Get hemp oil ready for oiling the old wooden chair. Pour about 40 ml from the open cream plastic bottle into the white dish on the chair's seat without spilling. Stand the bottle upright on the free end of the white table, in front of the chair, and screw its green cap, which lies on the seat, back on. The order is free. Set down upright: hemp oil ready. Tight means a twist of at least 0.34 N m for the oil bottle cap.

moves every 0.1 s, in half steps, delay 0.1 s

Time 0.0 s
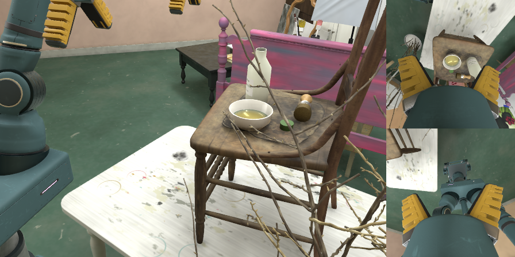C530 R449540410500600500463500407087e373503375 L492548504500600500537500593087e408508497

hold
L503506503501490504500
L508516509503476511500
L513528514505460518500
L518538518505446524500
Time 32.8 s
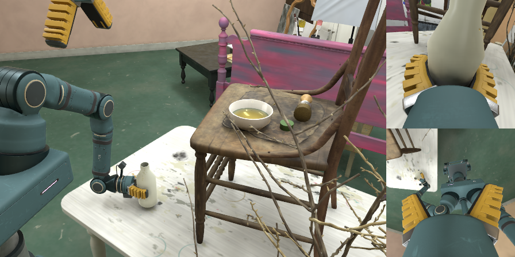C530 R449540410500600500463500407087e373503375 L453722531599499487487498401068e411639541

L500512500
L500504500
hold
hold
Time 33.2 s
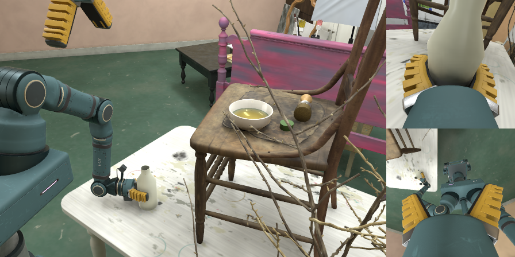C530 R449540410500600500463500407087e373503375 L453725531599499488488497401068e411642539

L500502500500500500512
hold
hold
hold
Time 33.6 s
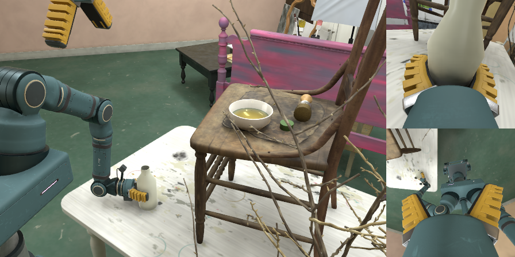C530 R449540410500600500463500407087e373503375 L453725531599499488488497401068e411642539

hold
hold
hold
hold
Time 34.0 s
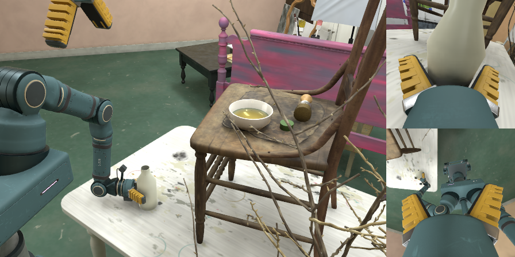C530 R449540410500600500463500407087e373503375 L453726531599499488488497401087e411642539

L498498499
L491484502
L484466504
L474444505
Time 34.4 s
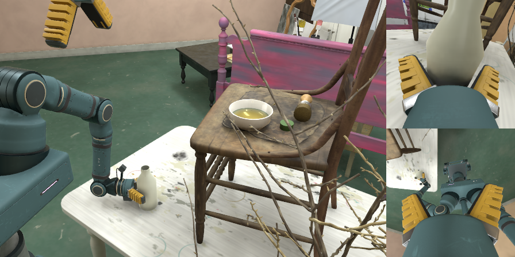C530 R449540410500600500463500407087e373503375 L452725531599499488488497401087e411641540

L467426505499500502500e492430543
L469404506500500506500e484400554
L476382503501500511500e499370552
L492372500503500518500
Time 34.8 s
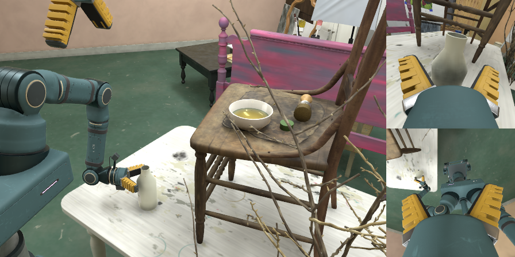C530 R449540410500600500463500407087e373503375 L446709532599502488488497401087e409625549

L507372496503502524500
L523370494503502526500
L532370491502500528500
L544380484502500528500
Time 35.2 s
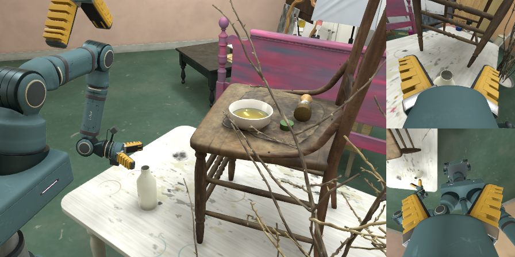C530 R449540410500600500463500407087e373503375 L447679531597521489489498401087e417583553

L556380481504500528500
L560386480504500528500
L562388479504498528500
L565386477504498530500
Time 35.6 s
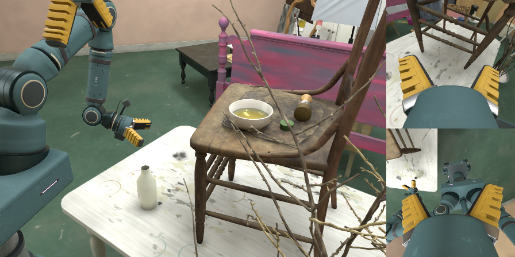C530 R449540410500600500463500407087e373503375 L457658528592539490490498401087e422555543

L563388477504498530500
L567388478504500530500
L569390478504500530500
L576398474504500530500
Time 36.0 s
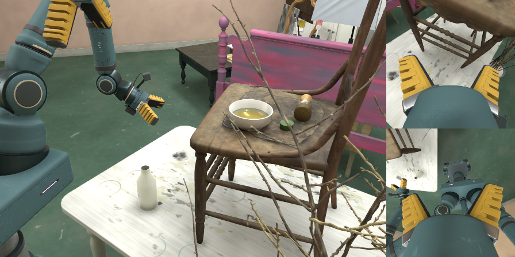C530 R449540410500600500463500407087e373503375 L471634523581558492491499400087e417523519

L581410473502498528500
L564440479502498521500
L543466488502498513500
L528484491500500508500
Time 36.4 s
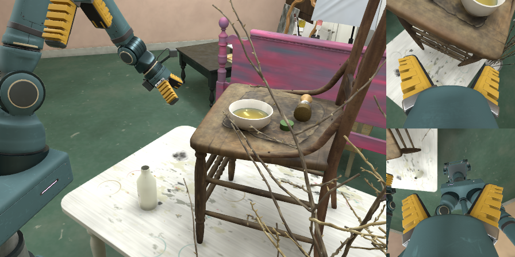C530 R449540410500600500463500407087e373503375 L486616518569572494492499400087e407511505

L526486491500500506500
L528484489500500506500
L530484490500500508500
L529484492500498508500
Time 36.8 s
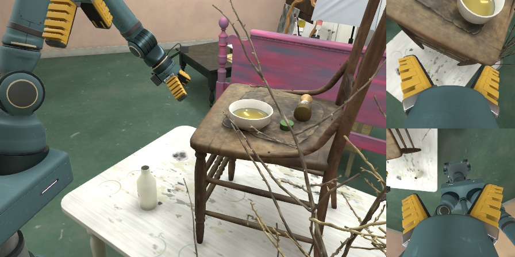C530 R449540410500600500463500407087e373503375 L493612515564577494492499400087e408510504

L532486491502498507500
L535488487502500507500
L537490486500500508500
L537492486500500508500
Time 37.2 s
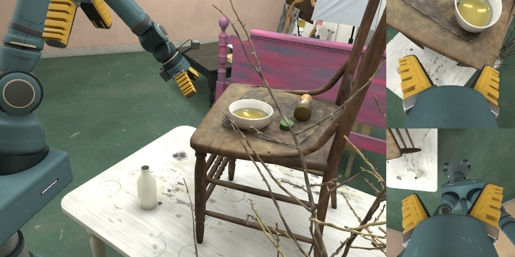C530 R449540410500600500463500407087e373503375 L500609513560580495492500400087e412511503

L537490488500500506500
L539490488502498507500
L551492482501498511500e546508470
L584496470500498515500e579520452
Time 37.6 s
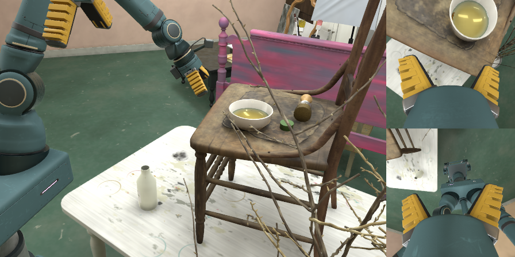C530 R449540410500600500463500407087e373503375 L507607511556583496493500400087e416512500

L611500461501500517500
L625504455503500518500
L625508455503500518500
L623508457501498517500
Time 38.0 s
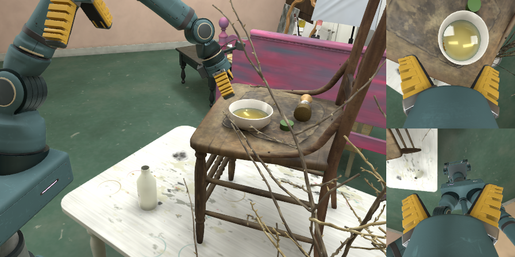C530 R449540410500600500463500407087e373503375 L528607504546589497493500400087e435518489

L616508459501498517500
L602508465500500513500
L588506471501500511500
L576504476500500508500
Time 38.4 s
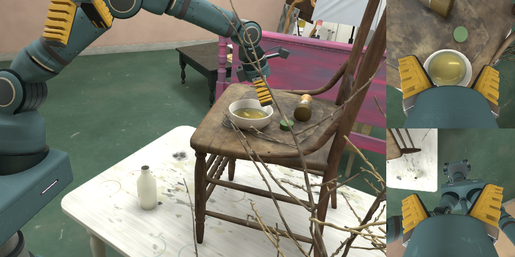C530 R449540410500600500463500407087e373503375 L552608495534594498494500400087e456536478

L560502480500500506500
L551502483501500504500
L535500487501500502500
L516502494499500502500
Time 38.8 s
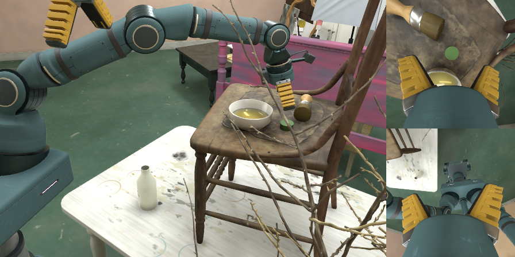C530 R449540410500600500463500407087e373503375 L566609490528596499494500400087e470561476

L504498501
hold
hold
hold
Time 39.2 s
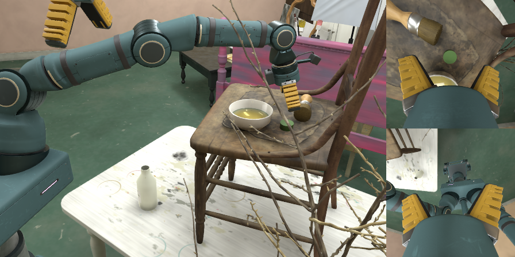C530 R449540410500600500463500407087e373503375 L567609490527596498494500400087e470563477

L500500500501500498463
hold
L500498500500500500500
hold
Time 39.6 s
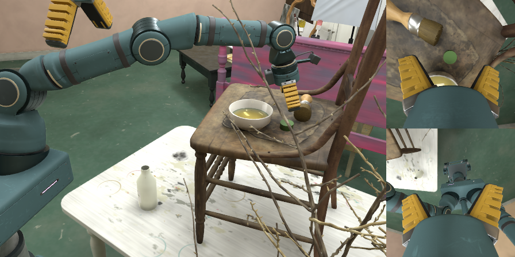C530 R449540410500600500463500407087e373503375 L567609490528596498494500400086e470562477

hold
hold
L501502498500498500500
L499518498500492500500
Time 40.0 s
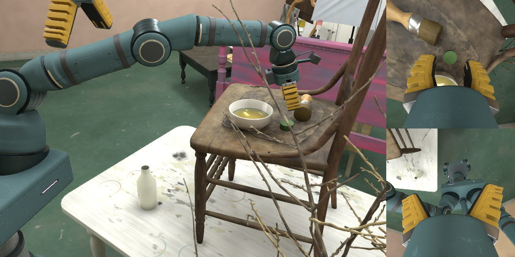C530 R449540410500600500463500407087e373503375 L567609490528596498494500400051e470563477

L499538498500488500500
L498554499500486500500
L500560500500488500500
L500552500
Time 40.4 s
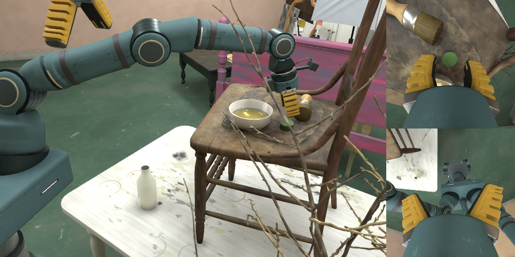C530 R449540410500600500463500407087e373503375 L567616489528596500501500400051e470562475

L500538500
L500530500
L500524500
L500516500
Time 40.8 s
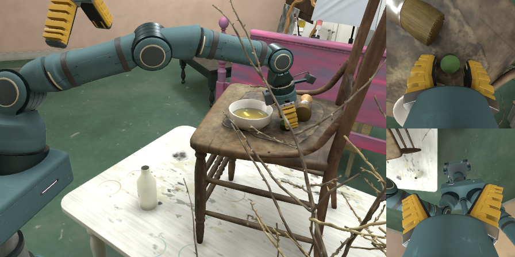C530 R449540410500600500463500407087e373503375 L567625489528596501504500400051e471565475

hold
hold
hold
hold
